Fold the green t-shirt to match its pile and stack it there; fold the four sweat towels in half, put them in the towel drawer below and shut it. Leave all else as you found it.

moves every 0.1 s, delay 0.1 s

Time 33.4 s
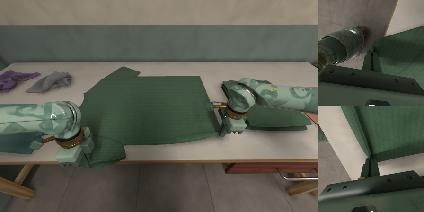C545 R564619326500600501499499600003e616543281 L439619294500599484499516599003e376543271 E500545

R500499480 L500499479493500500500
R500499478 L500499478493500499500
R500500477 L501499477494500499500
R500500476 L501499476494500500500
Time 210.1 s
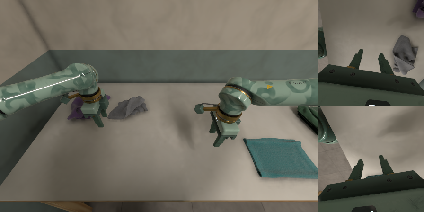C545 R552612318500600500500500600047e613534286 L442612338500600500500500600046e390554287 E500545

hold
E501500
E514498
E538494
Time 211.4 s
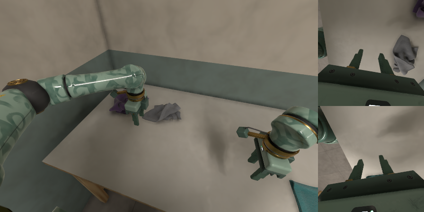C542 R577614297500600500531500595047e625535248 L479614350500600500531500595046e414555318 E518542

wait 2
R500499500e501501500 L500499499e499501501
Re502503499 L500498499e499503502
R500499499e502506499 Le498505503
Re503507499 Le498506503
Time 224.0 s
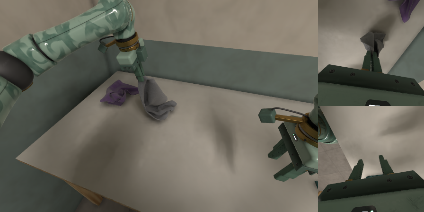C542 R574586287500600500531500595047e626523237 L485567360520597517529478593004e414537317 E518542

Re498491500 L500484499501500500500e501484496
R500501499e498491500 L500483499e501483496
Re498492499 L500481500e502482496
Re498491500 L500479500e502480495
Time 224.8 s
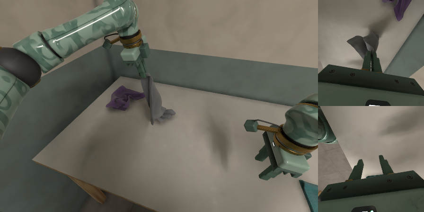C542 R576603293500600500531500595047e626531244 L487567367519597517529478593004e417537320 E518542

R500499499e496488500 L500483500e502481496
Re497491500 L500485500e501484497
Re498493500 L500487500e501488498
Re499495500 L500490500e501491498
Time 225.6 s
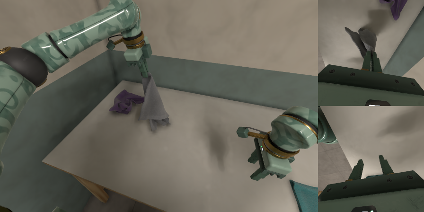C542 R577614297500600500531500595047e625535248 L489569370519597517529478593004e420536321 E518542

L500498500
hold
R500499499 L500498499
L502493494500501497500
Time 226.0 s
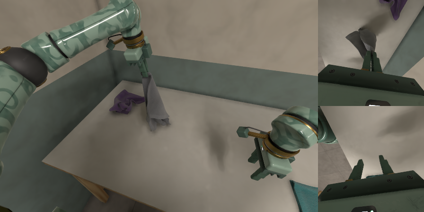C542 R577613297500600500531500595047e625535248 L489568370519597517529478593004e420536321 E518542

L505485487500501494500
L509475478499501491500
L512467471499501489500
L514463468499501487500
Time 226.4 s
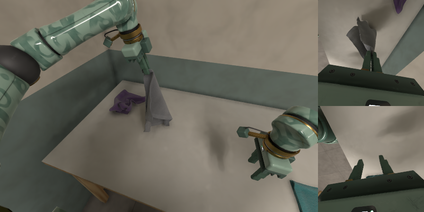C542 R577613296500600500531500595047e626535248 L492561363529594516528476593004e417535320 E518542

L514463468498501486500
L513462468498502486500
L513462467498502486500
L512468472498501489500
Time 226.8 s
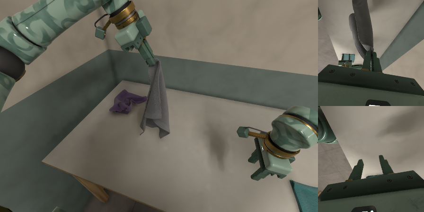C542 R577613296500600500531500595047e625535248 L497545350547587513524472593004e412531318 E518542

L509477480499501492500
L505486489500501495500
hold
L500498499500500499500
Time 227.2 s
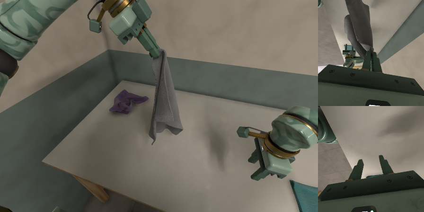C542 R577613296500600500531500595047e625535248 L500537342556582512523471593004e410529316 E518542

hold
hold
E492497
E475490
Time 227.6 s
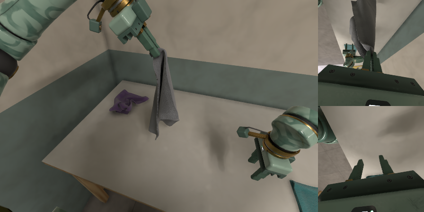C542 R577613297500600500531500595047e625535248 L500536342557582512523471593004e409529316 E518542

E459484
E459484
hold
hold
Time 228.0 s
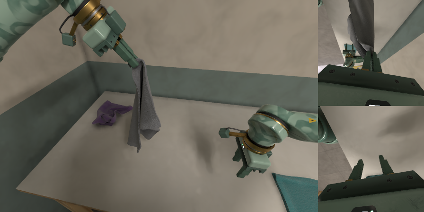C539 R566615307500600500517500599047e621536266 L483538341554582520509471595004e397530301 E509539

hold
hold
hold
hold
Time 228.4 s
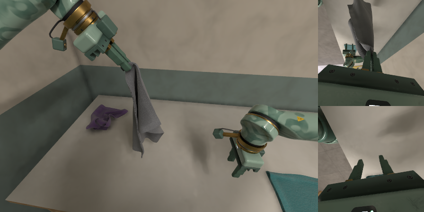C538 R564615308500600500514500599047e620537269 L480538340554582521506471596004e395531298 E508538

hold
R496496502501500504524
R491492504501500508500
R487489506502500512500
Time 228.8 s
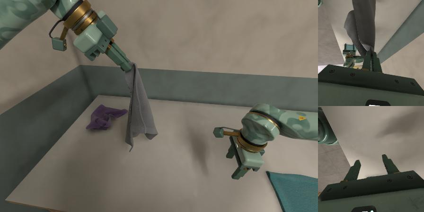C538 R563614309496600501514500599071e621537268 L480538340554582521506471596004e395531298 E508538

R483486508502500515500
R482485508502500517500
R482485508503500517500
R482484508503500517500
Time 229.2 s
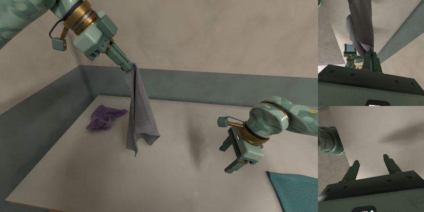C538 R556608312474596504514500599071e623539265 L480538340554582521506471596004e395531298 E508538

R482483509503500517500
R482484509502500517500
R482484508502500517500
R483483508503500517500
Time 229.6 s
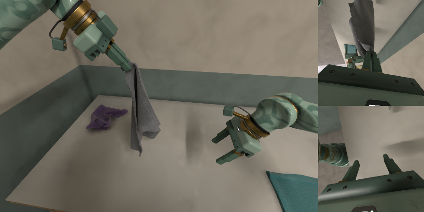C538 R548601316450587507514500599071e625543262 L480538340554582521506471596004e395531298 E508538

R483483508503500517500
R483483508502500517500
R483482508502501517500
R483482508503501517500
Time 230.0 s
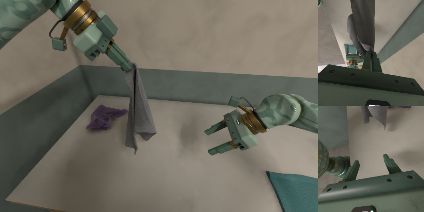C538 R540593320430571510514500599071e626548260 L480538340554582521506471596004e395531298 E508538

R484482508503500517500
R484482508503500517500
R484483508503500516500
R487486506502500513500
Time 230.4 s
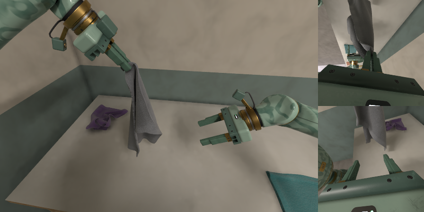C538 R534586323416554512514500599071e625554260 L480538340554582521506471596004e395531298 E508538

R491490504501500509500
R496494502501500505500
R499498500
Re500497500
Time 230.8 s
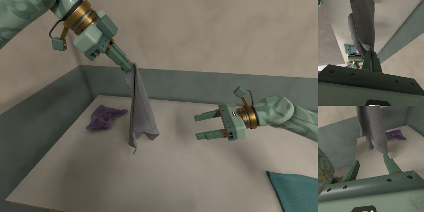C538 R530582326410541513514500599071e624558261 L480538340554582521506471596004e395530298 E508538

hold
hold
hold
hold
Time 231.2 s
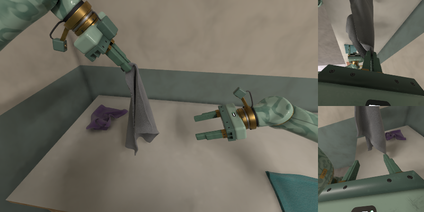C538 R530583326410541513514500599071e624558261 L480538340554582521506471596004e395531299 E508538

hold
hold
hold
hold
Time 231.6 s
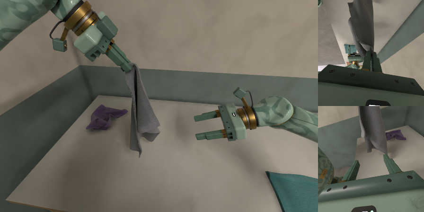C538 R530583326410541513514500599071e624558261 L480538340554582521506471596004e395531299 E508538

hold
hold
hold
hold
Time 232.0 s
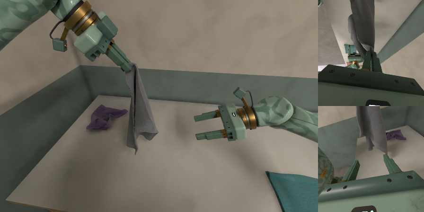C538 R530583326410541513514500599071e624558261 L480538340554582521506471596004e395531298 E508538

hold
hold
hold
hold
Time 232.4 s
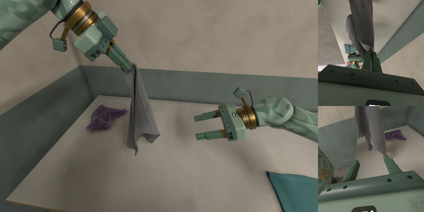C538 R530583326410541513514500599071e624558261 L480538340554582521506471596004e395531298 E508538

hold
hold
hold
hold
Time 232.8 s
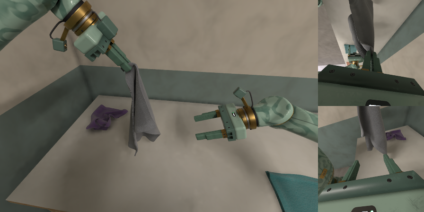C538 R530583326410541513514500599071e624558261 L480538340554582521506471596004e395531298 E508538

hold
hold
hold
hold
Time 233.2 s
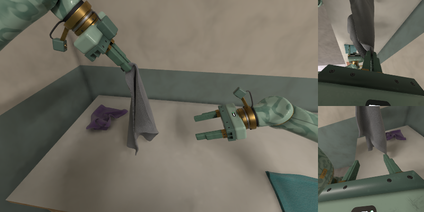C538 R530583326410541513514500599071e624558261 L480538340554582521506471596004e395531298 E508538

hold
hold
hold
hold
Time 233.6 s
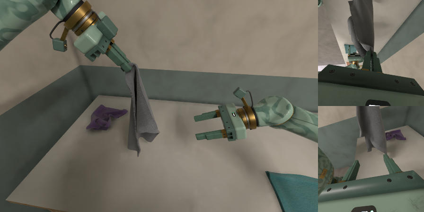C538 R530583326410541513514500599071e624558261 L480538340554582521506471596004e395531298 E508538

hold
hold
hold
hold
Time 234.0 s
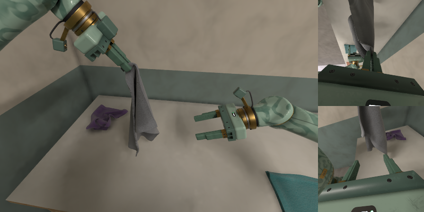C538 R530583326410541513514500599071e624558261 L480538340554582521506471596004e395531298 E508538

hold
hold
hold
hold
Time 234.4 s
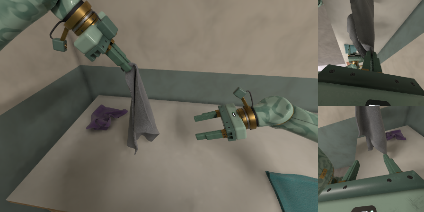C538 R530583326410541513514500599071e624558261 L480538340554582521506471596004e395531298 E508538

hold
hold
hold
hold
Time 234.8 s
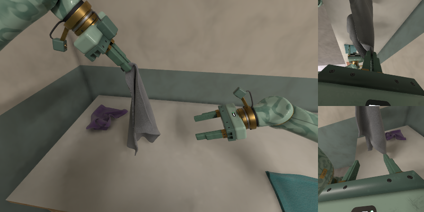C538 R530583326410541513514500599071e624558261 L480538340554582521506471596004e395531298 E508538

hold
hold
hold
hold
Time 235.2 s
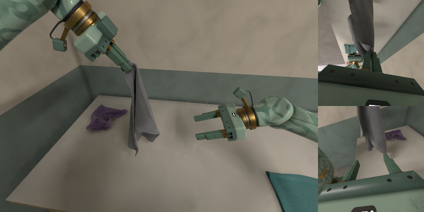C538 R530583326410541513514500599071e624558261 L480538340554582521506471596004e395531298 E508538

hold
hold
hold
hold
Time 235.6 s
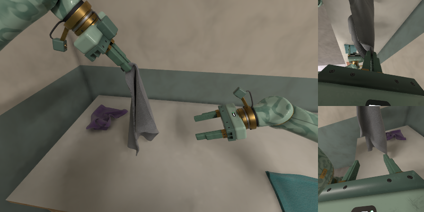C538 R530583326410541513514500599071e624558261 L480538340554582521506471596004e395531298 E508538

hold
hold
hold
hold
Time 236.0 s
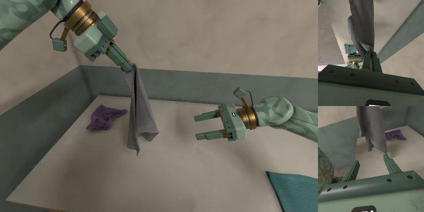C538 R530583326410541513514500599071e624558261 L480538340554582521506471596004e395531298 E508538

hold
hold
hold
hold
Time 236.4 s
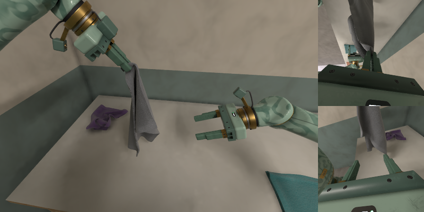C538 R530583326410541513514500599071e624558261 L480538340554582521506471596004e395531298 E508538

hold
hold
hold
hold
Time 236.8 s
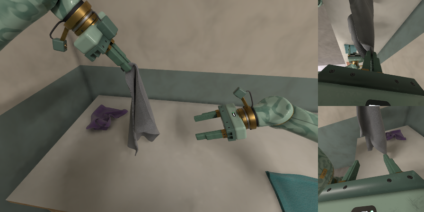C538 R530583326410541513514500599071e624558261 L480538340554582521506471596004e395531298 E508538

hold
hold
hold
hold
R494493496500500501480
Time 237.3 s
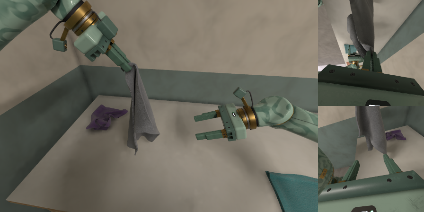C538 R530583326410541513514500599071e624558261 L480538340554582521506471596004e395531298 E508538

R486487492500500502500
R479483490500500503500
R474482489500500503500
R472484490501500503500
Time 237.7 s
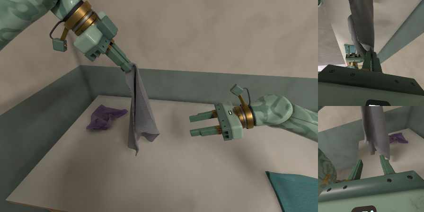C538 R525578323409538513514500599051e623557262 L480538340554582521506471596004e395531299 E508538

R471487492501500504500
R471491495500500504500
R472495497500500503500
R471499499501500503500
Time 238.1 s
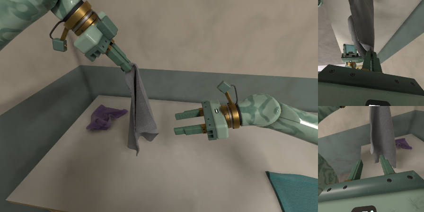C538 R511572320407533513514500599051e620557267 L480538340554582521506471596004e395531299 E508538

R472503501
R478505502
R485505502
R493503501
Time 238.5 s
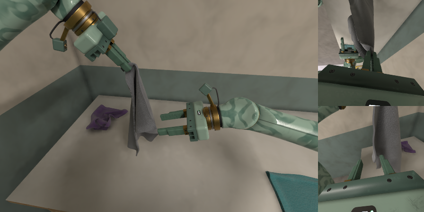C538 R500574320406531513514500599051e613558274 L480538340554582521506471596004e395531298 E508538

R498501500
hold
hold
hold
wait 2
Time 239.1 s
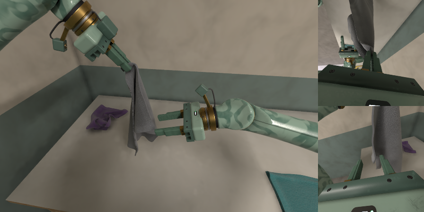C538 R498574321406531513514500599051e612558275 L480538340554582521506471596004e395531298 E508538

R494502501
R488504502
R485504503e489496510
R485504504e489496510
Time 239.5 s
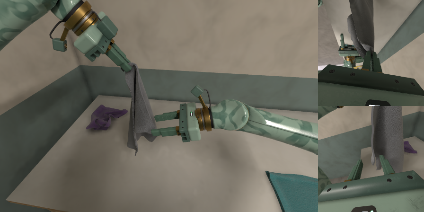C538 R495576321406531513514500599051e610559277 L480538340554582521506471596004e395531298 E508538

R485505503e489499509
R487504503e489501508
R492502501e494500505
Re498500502
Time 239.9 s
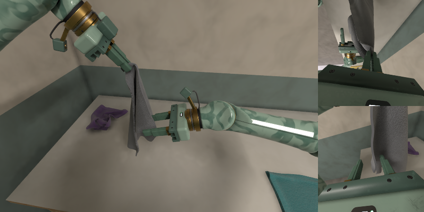C538 R489578323406531513514500599051e605558281 L480539340554582521506471596004e395531298 E508538

hold
hold
R500500500500500500460
R500500500500500500460
R500499499500500500460
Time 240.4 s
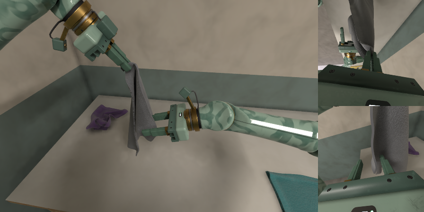C538 R489577323406531513514500599051e604558281 L480538340554582521506471596004e395531298 E508538

R500499499
hold
R500500500500500500460
R500500500500500500485
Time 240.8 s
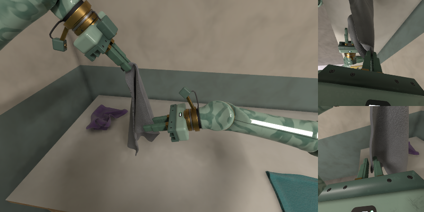C538 R489577323406531513514500599011e604558281 L480538340554582521506471596004e395531298 E508538

R500499499
hold
hold
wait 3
R505499501501501496500 L501500501501500501500
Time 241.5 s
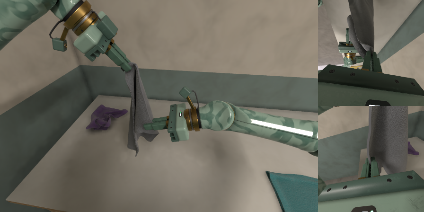C538 R489577323406531513514500599003e605558281 L480538340554582521506471596004e395531298 E508538

R512497502502503493500 L502501502502499502500
R518495503503504489500 L503502503502498503500
R522493505504504486500 L504502504503499504500
R524492506504504485500 L504503505503499504500
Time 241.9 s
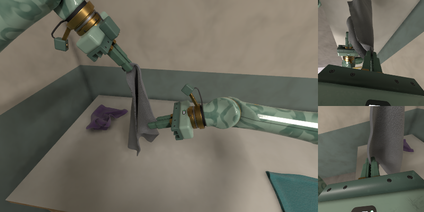C538 R492577323409537517517497599003e607548281 L481539341552582523506470595004e397530299 E508538

R524493507504505485500 L504504506503498504500
R523492508505505485500 L504504506503498504500
R524491509505505484500 L504504506504498505500
R524490510504505484500 L505504506504498505500
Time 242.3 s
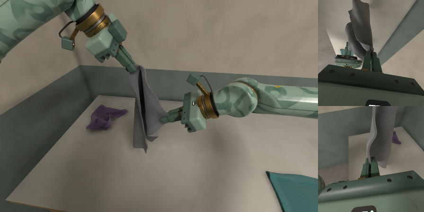C538 R502573326420554525521486597003e610532278 L483540343546585527506467594004e400529301 E508538

R523490510504505485500 L506504506503499504500
R522490511505505485500 L505504507503499504500
R522490511505505485500 L505505508504498505500
R521489512504504485500 L505505508504498506500
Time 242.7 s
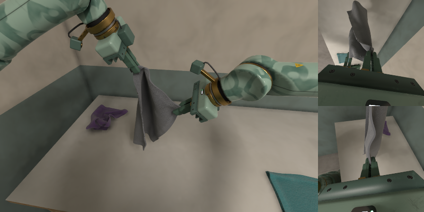C538 R514569332439570536524473593003e609519275 L485543347539586532506462592004e404528303 E508538

R521489512502504484500 L506505507504498506500
R522489513502504484500 L506505508504498507500
R522488514502504484500 L505505509504498507500
R521488515502504484500 L506506509504498507500
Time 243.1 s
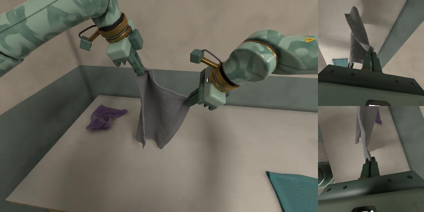C538 R524564337459581542522464590003e605509273 L488545351529588538508458590004e409526305 E508538

R521487516502504484500 L507507510504498507500
R521486517502504484500 L507507510504498507500
R521486517502505484500 L507507510504498507500
R521486518502505484500 L507507511504498507500
